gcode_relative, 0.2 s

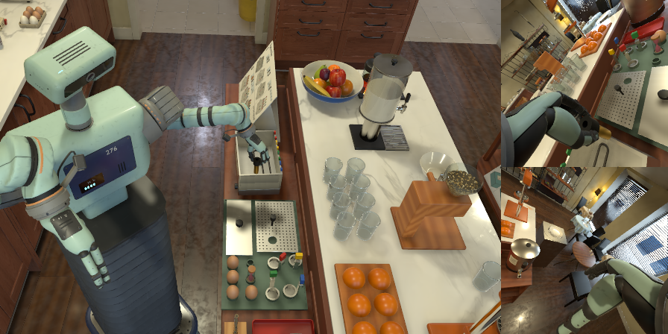R 430 -182 736, 0 0 -100, 100 0 0, 81, tips 13 -10 103, 18 89 104, 3 90 105. L 101 547 216, 1 -1 -100, -93 -37 0, 20, tips 13 -24 105, 18 -57 105, 3 -56 105. Base. Camera 880 -260 1420, -47 47 -74, 66 75 5

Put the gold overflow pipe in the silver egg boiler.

T1 G91 G1 X0.0 Y0.0 Z0.0 A0.0 B-0.1 C0.0 S80.6
T2 G91 G1 X-26.1 Y24.7 Z-9.9 A0.2 B0.3 C6.4 S5.5
